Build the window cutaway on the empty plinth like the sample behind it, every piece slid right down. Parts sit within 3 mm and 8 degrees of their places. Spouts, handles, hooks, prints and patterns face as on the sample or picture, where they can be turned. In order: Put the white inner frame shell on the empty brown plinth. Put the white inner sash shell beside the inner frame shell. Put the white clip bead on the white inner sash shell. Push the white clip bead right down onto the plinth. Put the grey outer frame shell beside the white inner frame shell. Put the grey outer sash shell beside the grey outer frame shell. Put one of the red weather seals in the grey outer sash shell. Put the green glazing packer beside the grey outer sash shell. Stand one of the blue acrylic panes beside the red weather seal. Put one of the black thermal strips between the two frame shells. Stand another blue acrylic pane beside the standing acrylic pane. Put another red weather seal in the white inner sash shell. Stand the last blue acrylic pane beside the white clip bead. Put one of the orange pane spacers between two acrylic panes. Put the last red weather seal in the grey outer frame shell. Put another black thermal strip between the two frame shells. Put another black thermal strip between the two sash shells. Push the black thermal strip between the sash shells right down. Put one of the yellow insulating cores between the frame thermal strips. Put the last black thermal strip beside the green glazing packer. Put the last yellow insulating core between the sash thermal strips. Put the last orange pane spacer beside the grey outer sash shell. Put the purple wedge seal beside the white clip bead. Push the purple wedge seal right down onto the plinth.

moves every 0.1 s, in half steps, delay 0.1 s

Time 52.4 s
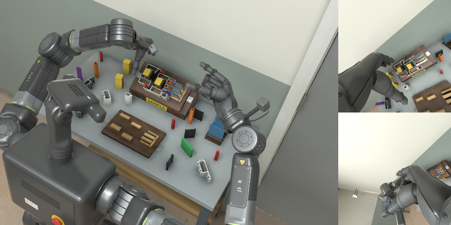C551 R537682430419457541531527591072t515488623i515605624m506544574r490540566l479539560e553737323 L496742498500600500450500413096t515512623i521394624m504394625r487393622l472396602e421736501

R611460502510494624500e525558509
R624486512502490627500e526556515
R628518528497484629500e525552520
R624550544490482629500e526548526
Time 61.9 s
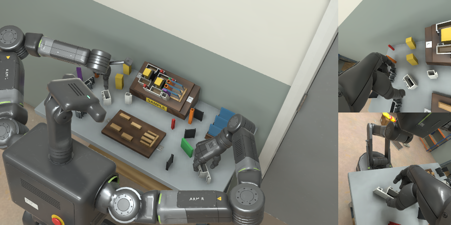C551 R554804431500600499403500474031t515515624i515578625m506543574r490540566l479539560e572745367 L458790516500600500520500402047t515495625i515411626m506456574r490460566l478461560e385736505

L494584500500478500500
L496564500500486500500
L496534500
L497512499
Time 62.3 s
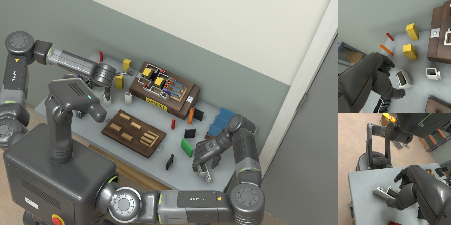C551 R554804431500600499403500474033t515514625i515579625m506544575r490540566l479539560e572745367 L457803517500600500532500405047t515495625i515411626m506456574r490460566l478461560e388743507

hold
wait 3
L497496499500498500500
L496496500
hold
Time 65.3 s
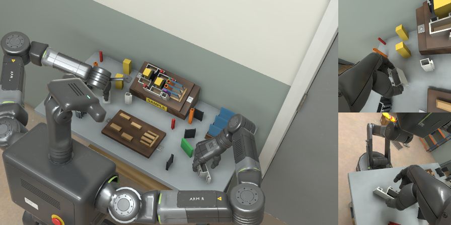C551 R554804431500600499403500474033t515514625i515579625m506544575r490540566l479539560e572744367 L458803514499600500503500400029t515485624i515426626m506456568r490460560l479461554e382743506

L506488478500542500500m500500497r500499498l500499498e474492494
L507488475500542500500e474492494
L505490476500542500500m500499498r500499498
L507490475499542498500
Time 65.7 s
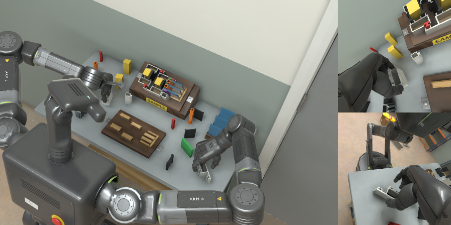C551 R554804431500600499403500474033t515514625i515579625m506544575r490540566l479539560e572745367 L460801509499600500475500403029t515485624i515426626m506456564r490459557l479460552e377741505

L505492476500542500500m500499499r499499499l500499499
L507492475500542500500
L507492475499542498500
L506494474499542498500
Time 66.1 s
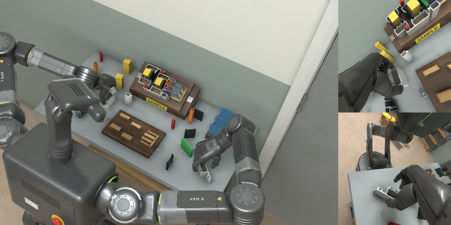C551 R554804431500600499403500474033t515514625i515579625m506544575r490540566l479539560e572745367 L462800505499600500448500415029t515485624i515426626m506455563r490458556l478459551e372743504

L506496474499540498500e478502494
L506494474500540500500
L507494475500542500500
L507494475500542500500
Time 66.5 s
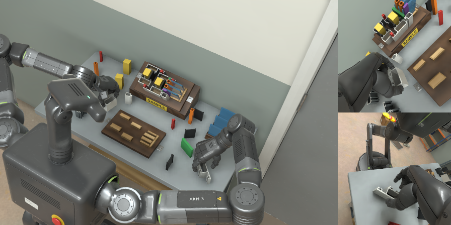C551 R554804431500600499403500474033t515514625i515579625m506544575r490540566l479539560e572745367 L464799500500600500426500432029t515485624i515426626m506455563r490458556l478459551e368743503

L507496475499542498500
L507496475499542498500
L506496474500542500500
L506498474500542500500e499498498
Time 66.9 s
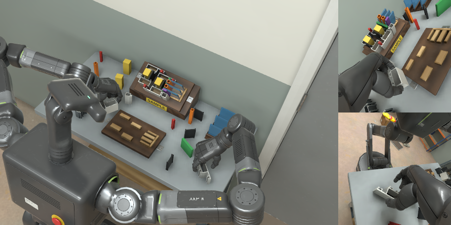C551 R554804431500600499403500474033t515514625i515579625m506544575r490540566l479539560e572745367 L465798495500600500410500456029t515485624i515426626m506455563r490458556l478459551e366745502

L506498474500542500500
L507498475500540500500
L507496475500542500500
L506496474499542498500
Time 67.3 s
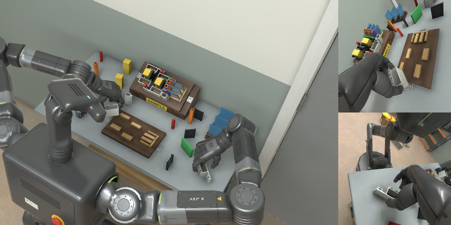C551 R554804431500600499403500474033t515514625i515579625m506544575r490540566l479539560e572745367 L467798490500600501401500483029t515485624i515426626m506455563r490458556l478459551e366745503

L506498474499542498500
L506498474500542500500
L507500475500542500500
L507500475500542500500
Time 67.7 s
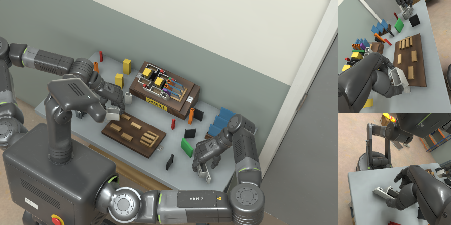C551 R554804431500600499403500474033t515514625i515579625m506544575r490540566l479539560e572745367 L469798485500600500401500512029t515485624i515426626m506455563r490458556l478459551e369747504

L506500474500542500500e523506508
L506502474500542500500
L506506478500538500500
L504516483500530500500
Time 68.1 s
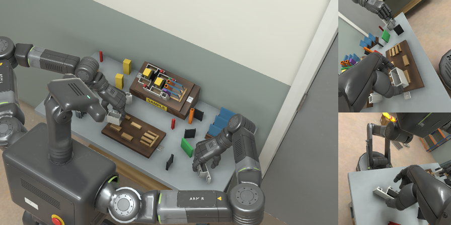C551 R554803431500600500403500474033t515514625i515579625m506544575r490540566l479539560e572744367 L471799480500600500408500539029t515485624i515426626m506455563r490458556l478459551e374749506

L502516488499520498500
hold
hold
hold
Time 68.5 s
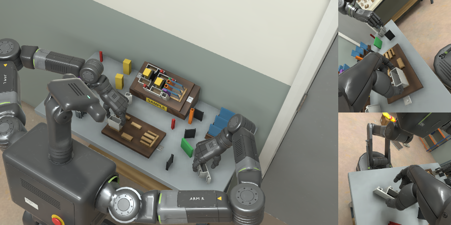C551 R554804431500600499403500474033t515514625i515579625m506544575r490540566l479539560e572744367 L471802479501600500413501550029t515485624i515426626m506455563r490458556l478459551e375751506

hold
L498502501
L498504501500502500500t500477495r500499500
L498508501
L497510499
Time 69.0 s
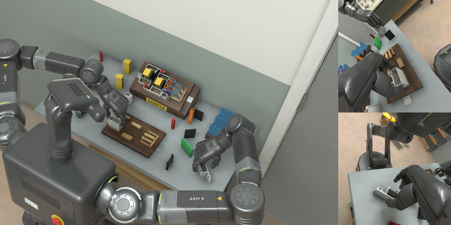C551 R554804431500600499403500474033t515514625i515579625m506544575r490540566l479539560e572744367 L471802479501600500413501550029t514484624i515425626m506455563r490458556l478459551e375752506

L497518499
L497520499
L497514499
L497506499
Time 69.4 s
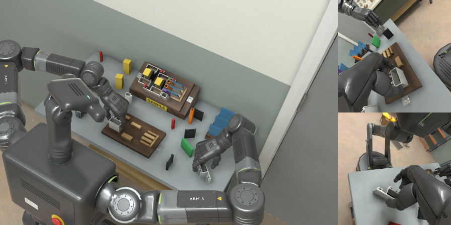C551 R554804431500600499403500474033t515514625i515579625m506544575r490540566l479539560e572744367 L471806479500600500414500550029t514484624i515425626m506455563r490457556l478459551e375753507

hold
hold
R498510501t500506500i500495500 L497498499t501489499i502512498
R498524501 L496498502t501500500i500501500
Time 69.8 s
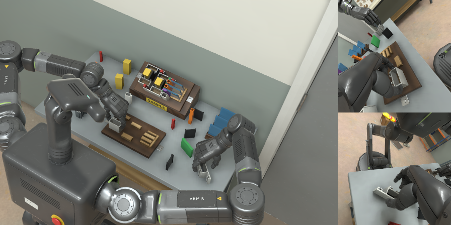C551 R554804431500600500403500474031t515515625i515578625m506544575r490540566l479539560e572744367 L471806479501600500414501550029t514484624i515425626m506455563r490457556l478459551e375753506

R498532501t500506500i500495500 Lt500501500i500499500
R498530501t500505500i500495500e504524500 L496496500t500502500i500499500e502500499
R497518499t500504500i500495500 L496492500t499502500i500499500e497488499
Rt500505500i500495500 L496484500t500503500i500498500e499486498
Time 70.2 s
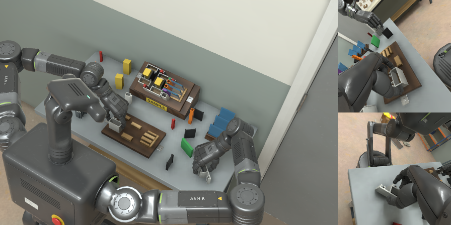C551 R554810431500600499403500474021t515522625i515572625m506544575r490540566l479539560e572748368 L471806479500600500414500550033t514487624i514422626m506455563r490457556l478459551e375753506

Rt500505500i500495500 L497472499t500504500i500493500m500501504r500501502l500500502
Rt500505500i500495500 L497466499t501502500i501493499m500502507r500502506l500501503
Rt500506500i500495500 L498474501i501497500m500502508r500501505l501502506
Rt500505499i500496499m500500499l500500499 Lm500500506
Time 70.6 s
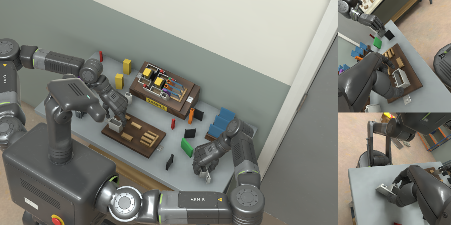C551 R554810431500600499403500474015t515526625i515568626m506544575r490540566l479539560e572748367 L471801479501600500414501550038t515489624i515416625m506457570r490459561l478460554e375750506

Rt501513496i502488496m500500497r500500498l500500498 Lm500499504r500500502l500500503
Rt502520493i503480493r500500497l501500497 Li500501500r500500502l500500502
Rt502522493i503479493m500500497r500500497 Lm500500502r500500502
R497486499m500500497r500500497l501501497 L498494501502504499500t500495500i500504500r500501503l501501502
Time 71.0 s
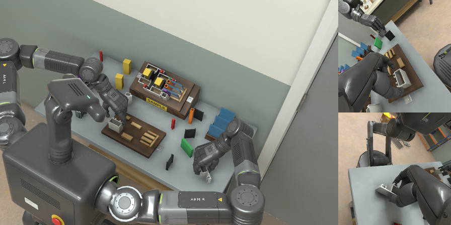C551 R554810431500600499403500474013t515528624i516567625m506544572r490540563l479539557e572748367 L471801479501600500414500550038t515489624i515417626m506456574r490459563l478461558e375750506

R497464499m500500497r500500497 L500486506504512498500i500504500
R494446502500508500500m500500497r500500497l501500498 L502480516505522496500i500504500r500501502
R487440505500522500500m500500497r500500497l500500498 L505484524507528495500t500496500i500505500
R478446509500534500500 L505490528507530495500i500505500
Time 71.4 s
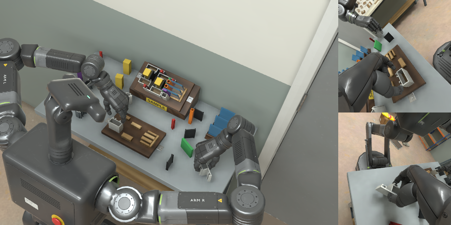C551 R554802432500600499402500480013t515528624i516566625m506544568r490540560l479540555e572747366 L472798482503600503420500561030t515484624i515422626m506457574r490460566l479461560e376751506

R469454515500540500500m500500497r500501497l500500498 L505494528507530495500t500496500
R461464520500540500500 L505494528506530493500t500496499i500506499m500500499
R454470521500540500500m500500497l500501498e497492486 L506496530506532493500t500499500i500501500m500499500
R451476522500540500500e497490486 L506496530506532493500m500499500
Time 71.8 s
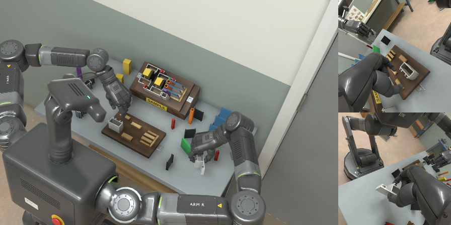C551 R547795435500600499400500506013t515528624i515566625m506544565r491541557l479540552e571746362 L473797488508600506435500576023t515480624i515428625m506457574r490460566l479461560e380754507

R451478522502542499500m500501498r499501499e496490484 L506496530504532494500m500500501
R451482522502542499500e496492491 L506496530504530494500
R451484522501542502500r499501499l500501499 L506496530506530493500
R451486522501540502500 L506498530505530491500
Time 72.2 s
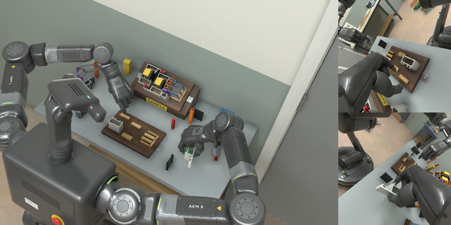C551 R538792440500600499406500534013t515528624i515566625m506545563r490542556l478541551e571744359 L475797494513599507452500588025t515481624i515426626m506456575r490460566l479461560e384756508

R450488525500540500500 L504498531503530492500e525504503
R450490525500540500500 L504498531503530492500
R450490525500542500500 L504498531503532492500
R449492523502542499500 L506500530503532492500
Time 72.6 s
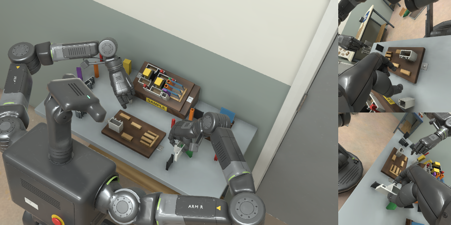C551 R528790445500600499419500558013t515528624i515566625m506545563r490542556l478542551e570742360 L477797500520598505472500596025t515481624i515426626m506457575r490460566l479461560e389757509

R449492523502540499500e493468514 L506500530503530492500
R449492523500540500500e492462518 L506498530501530493500
R449492523500542500500 L504498531501530491500
R449496523500542500500 L507500532501532491500
